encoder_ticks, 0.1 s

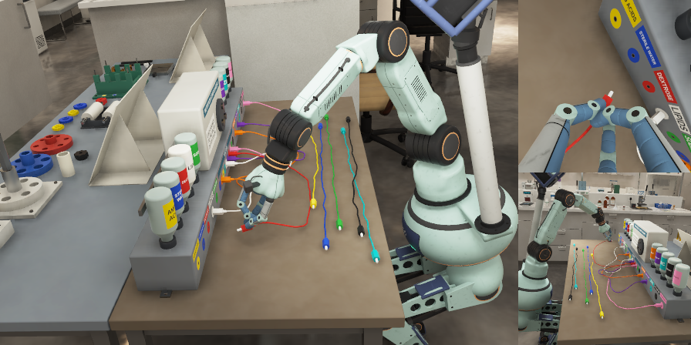R joints -33 11 94 -30 39 118, 548 266 80, 48 7 -88, 34 -93 11, 5, tips 0 -6 146, -11 -6 127, -6 12 149. Torso joints 12. Base. Camera 560 1313 767, -4 -88 -47, -99 9 -9
1669,2172,3123,1709,2492,3395,5,0,-6,146,-11,-6,127,-6,12,149,12,0,0,2048

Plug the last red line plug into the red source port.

1677,2185,3113,1638,2504,3536,1,0,8,137,-10,-6,127,4,-5,141,12,0,0,2048
